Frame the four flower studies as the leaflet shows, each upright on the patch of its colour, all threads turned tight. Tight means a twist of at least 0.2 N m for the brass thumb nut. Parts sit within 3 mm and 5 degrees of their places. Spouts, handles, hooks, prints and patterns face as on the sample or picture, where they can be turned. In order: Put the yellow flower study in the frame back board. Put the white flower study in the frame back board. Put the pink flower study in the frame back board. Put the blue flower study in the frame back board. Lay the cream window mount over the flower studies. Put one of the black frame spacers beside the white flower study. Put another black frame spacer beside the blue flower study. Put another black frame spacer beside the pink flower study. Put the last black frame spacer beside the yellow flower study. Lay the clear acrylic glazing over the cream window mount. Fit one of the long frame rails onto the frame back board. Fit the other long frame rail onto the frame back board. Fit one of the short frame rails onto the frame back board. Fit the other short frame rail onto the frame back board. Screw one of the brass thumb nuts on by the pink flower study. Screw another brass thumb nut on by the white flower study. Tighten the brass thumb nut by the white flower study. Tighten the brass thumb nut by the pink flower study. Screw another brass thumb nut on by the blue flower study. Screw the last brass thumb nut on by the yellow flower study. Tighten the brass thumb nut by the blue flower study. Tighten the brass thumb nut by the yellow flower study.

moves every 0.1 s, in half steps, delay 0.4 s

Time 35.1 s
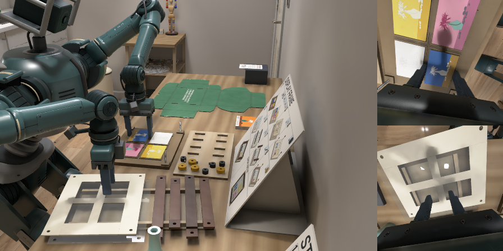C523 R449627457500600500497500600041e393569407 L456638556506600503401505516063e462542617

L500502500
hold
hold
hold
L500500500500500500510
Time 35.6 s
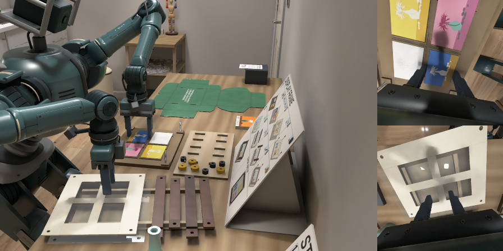C523 R449627457500600500497500600041e393569407 L455638556501600500401501516063e463544619

L500500500500500500504
hold
hold
hold
hold
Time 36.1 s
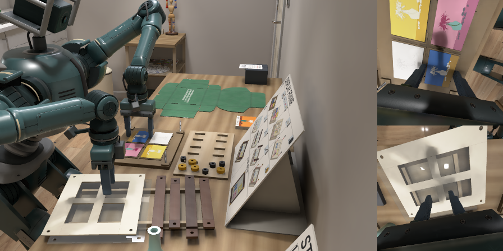C523 R449627457500600500497500600041e393569407 L455639556501600500401501516069e463544619

R498516500 L500480500
R498532500e504520497 L500456502
R498536500500498500500 L503432506
R500532500 L507418517
R500524500 L513432547
R500518500 L522452574e448516593
R500510500 L528470589e444532598
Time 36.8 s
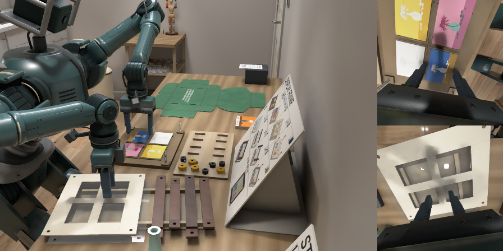C523 R449630457500600500497500600041e393571407 L455634556501600500401501516067e461543621

L529478593e441542592
L529480595e441554588
L531480594e448572579
L531480596
L531480596
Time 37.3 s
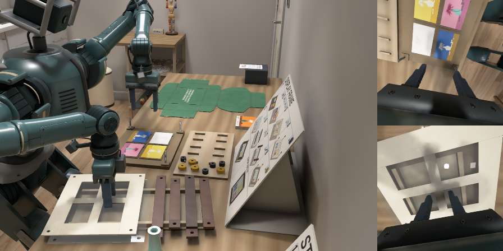C523 R449636457501600500496500600041e394573407 L460618570501600500401501516067e448544642

L531480594
L531480594
L531480592
L528482587
L520486564
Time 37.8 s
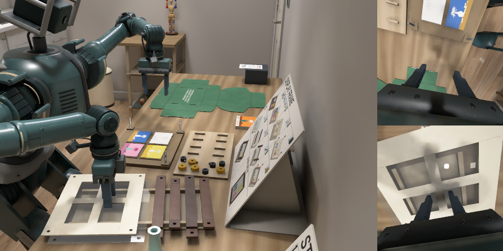C523 R449636457501600500496500600041e394573407 L468611599501600499401501516067e430566665

L514492540
L509496519
L503500508
hold
hold
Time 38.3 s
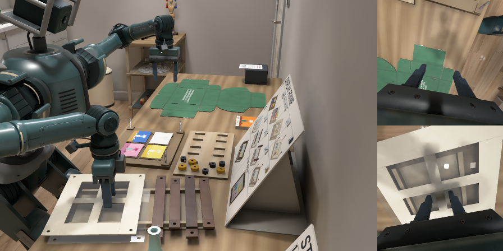C523 R449636457501600500496500600041e394573407 L475606620501600499401501516067e423575670

R500500500500500500469
hold
hold
hold
hold
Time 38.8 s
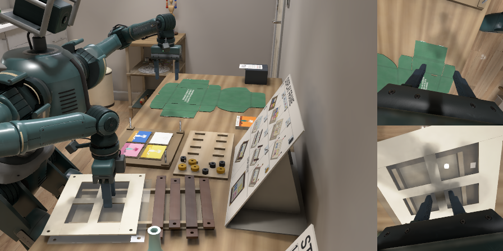C523 R449636457501600500496500600041e394573407 L476606621501600500401501516067e423576670

hold
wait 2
R500478500
R501456504
R505438517500502500500
R509432535
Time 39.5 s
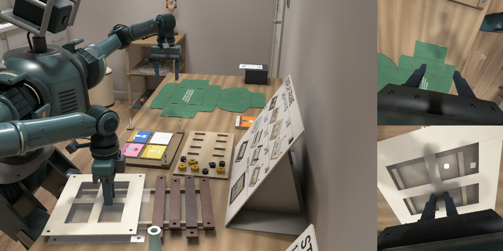C523 R449636457501600500496500600021e394573407 L476606621501600500401501516067e423576670

R516454562500504500500e556446524
R520484588500506500500e583438540
R524500600500506500500e595444550
R524502602500506500500e594454556
R526500599502508500500e589460565
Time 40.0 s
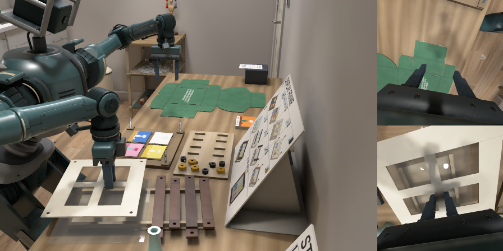C523 R450624461501600500497500600021e396569408 L476606621501600500401501516067e423576670

R526500601502506500500e584466572
R524500602502506500500e579472579
R524502602502506498500e573478582
R526500601502508498500e566482587
R526500601502508500500e561488590
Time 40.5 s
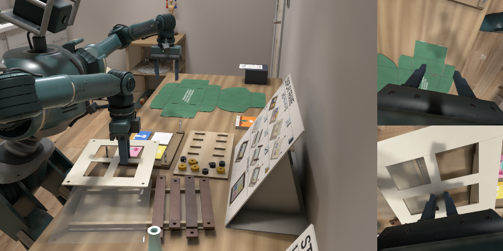C523 R456622487500600499503501600021e421554422 L476606621501600500401501516067e423575670

R526500601502506500500e553494591 L500500500
R524500600502506500500e545496592
R523500598500506500500e539500593
R523502594500506500500e532506588
R517512568502504500500e522510563
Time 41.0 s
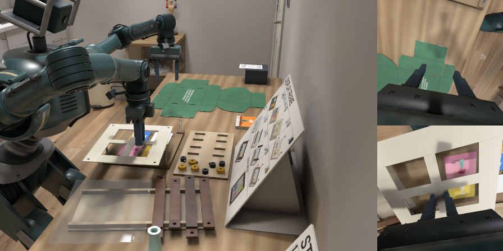C523 R462622515501600499510501599021e440548446 L476606621501600500401501516067e423575670

R510522537
R506516513
R503506504
hold
hold
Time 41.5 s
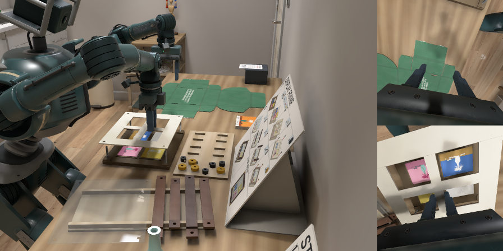C523 R468623539500600499515501599021e450549469 L476606621501600500401501516067e423575670

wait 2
R500502500
R500506500
R500510498
R498512498
R500510500
R500510502
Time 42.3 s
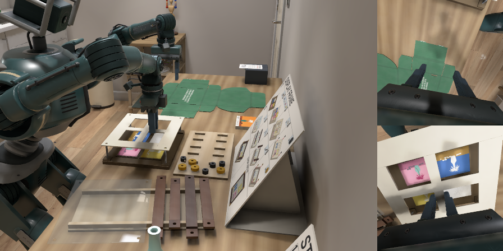C523 R469626541501600500515500599021e451550471 L476606621501600500401501516067e423575670

R500510500
R500512500
R500510500
R500510500
R500510500
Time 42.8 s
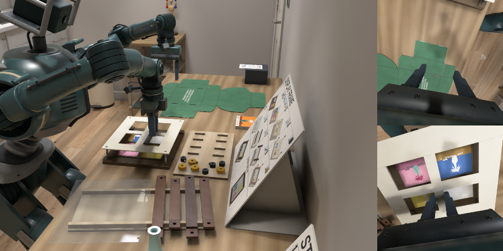C523 R469629541500600500515500599021e452551471 L476606621501600500401501516067e423575670

R500512500
R500512500
R500510500
R500510500
R500510500
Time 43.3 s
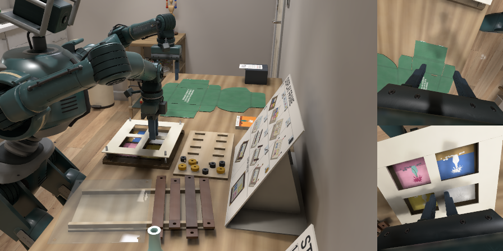C523 R469632541500600500515500599021e453553472 L476606621501600500401501516067e423575670

R500510500
R500510500
R500512500
R500512500
R500508500
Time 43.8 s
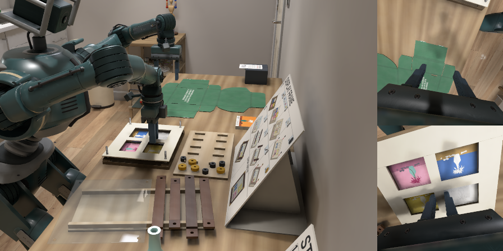C523 R469635541501600500515500599021e453554472 L476606621501600500401501516067e423575670

R500500500
hold
hold
hold
hold
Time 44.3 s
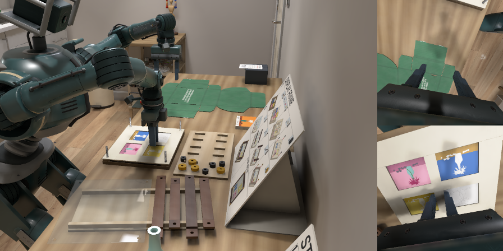C523 R469637541500600500515500599021e454556473 L476606621501600500401501516067e423575670

hold
R500500500500500500510
R498500500500500500509
hold
R500500500
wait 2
R500478500500500500494
R502452498500502500500
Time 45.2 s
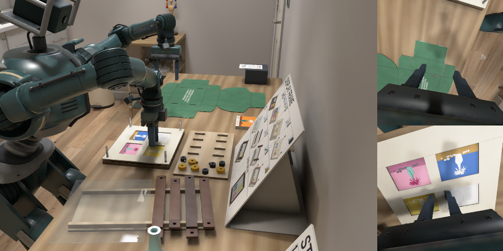C523 R468637541500600500515500599030e454556473 L476606621501600500401501516067e423575670

R511430490498510500500
R523424478498522500500
R546450456500544500500
R567482435500564500500e486490462
R575500425500572500500e489496465
R574502428500572498500
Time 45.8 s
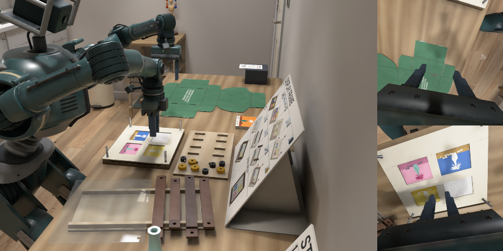C523 R470626540500600499521501598024e452552471 L476606621501600500401501516067e423575670

R565516435500564498500
R554530447500552500500
R532536471500530500500
R511534490
R500520500
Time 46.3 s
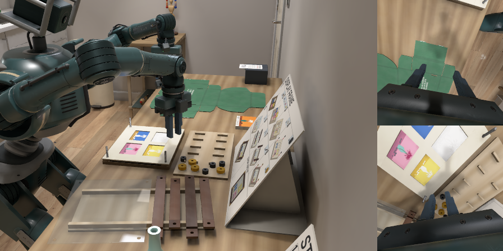C523 R488622522501600500573500569024e448549462 L476606621501600500401501516067e423575670

hold
hold
R498516500
R498532500
R500536500
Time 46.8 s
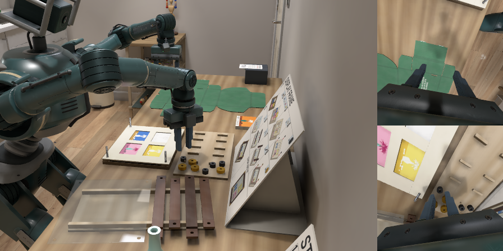C523 R494629517501600500584500554024e450553459 L476606621501600500401501516067e423575670

R500530502
R500526502e505506505
R500522500
hold
R500504500
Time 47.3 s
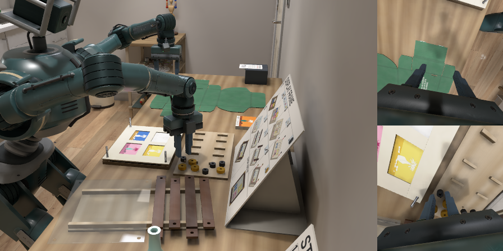C523 R494636517500600500584500554024e451557460 L476606621501600500401501516067e423575670

hold
hold
R500498500500500500483
hold
hold
R500500500
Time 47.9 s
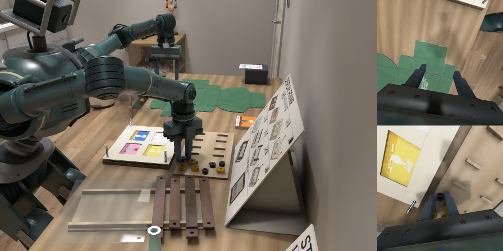C523 R494639517501600500584500554024e452557460 L476606621501600500401501516067e423575670

hold
hold
R500478500
R500454502
R499428506500498500500
R499418516500492502500
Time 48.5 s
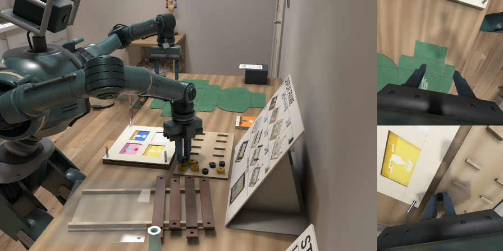C523 R494639517501600500584500554016e452557460 L476606621501600500401501516067e423575670

R496438551500474502500
R493474586500458500500e514496565
R492496604500452500500e519506582
R492500606500450500500
R492500606500450500500
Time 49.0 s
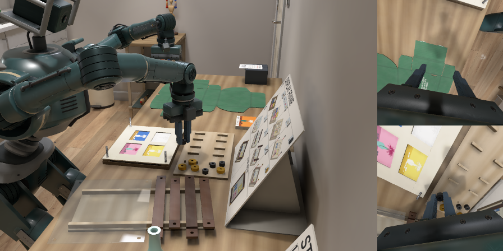C523 R493623520500600500581500559016e450552460 L475606621501600500401501516067e423575670

R492500604500450500500
R492502604502450500500
R491504599502452500500
R493512572500466498500
R497522543500480498500
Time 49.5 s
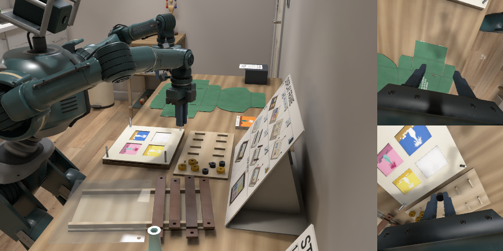C523 R491621548500600499546501589016e454554481 L476606621501600500401501516067e423575670

R501518518502490500500
hold
hold
hold
hold
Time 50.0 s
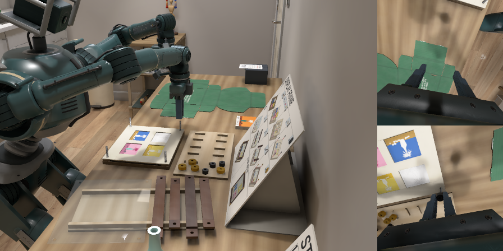C523 R489625567500600499515501599016e454561501 L476606621501600500401501516067e423575670

R500504498
R500508498
R500510500
R500510500
R500512500
R500512500
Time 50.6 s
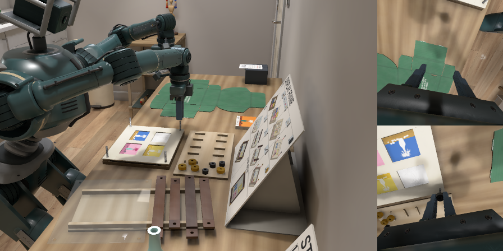C523 R489625567500600500515500599016e455562501 L476606621501600500401501516067e423575670

R500512500
R500510500
R500510500
R500510500
R500510500
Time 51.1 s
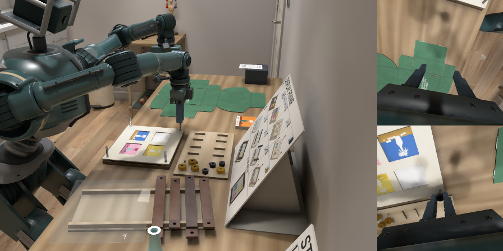C523 R489628567500600500515500599016e455564501 L476606621501600500401501516067e423575670

R500510500
R500510500
R500512500
R500512500
R498510500
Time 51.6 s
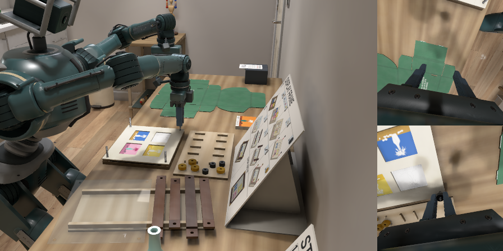C523 R489631567500600500515500599016e455565501 L476606621501600500401501516067e423575670

R498510500
R500510500
R500510500
R500510500e499498504
hold
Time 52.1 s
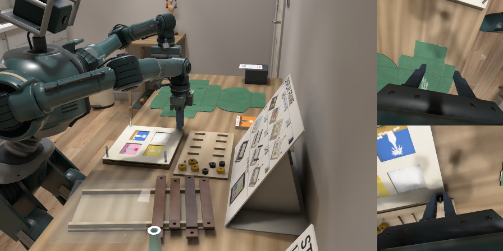C523 R490634567500600500515500599016e456566501 L476606621501600500401501516067e423575670

hold
hold
R500502500498500500510
R500502500498500500507
hold
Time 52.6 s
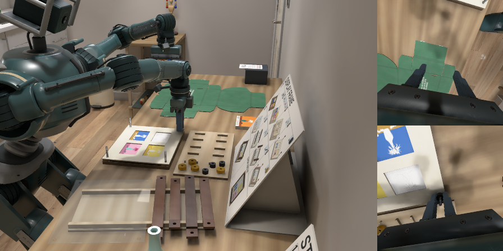C523 R490636567500600500515500599016e456567502 L475606621501600500401501516067e423575670

R500500500
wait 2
R500480500
R500456498
R504434489502502500500
R512428474500504500500
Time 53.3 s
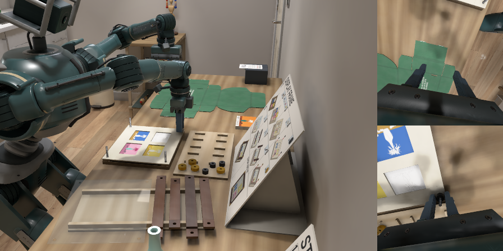C523 R489636567500600499515501599023e456567502 L476606621501600500401501516067e423575670

R524450446500506500500
R534482422500508500500
R540498409500510500500
R540500407500510500500
R540500407500510500500
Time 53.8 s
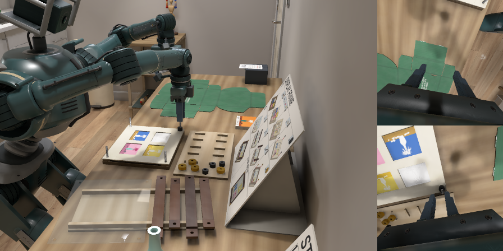C523 R491624564500600500517500599023e455561499 L476606621501600500401501516067e423575670

R540502407498512500500e497496442
R540502407498512500500
R540498409500510500500
R540500407500510500500
R539504411500510500500
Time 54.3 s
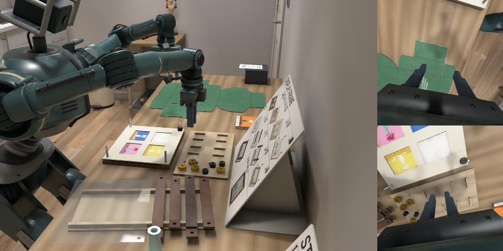C523 R501621541500600500525500597023e456559481 L476606621501600500401501516067e423575670

R535516424500508500500
R527530439500506500500
R515536467498504500500
R504534489
R500520502
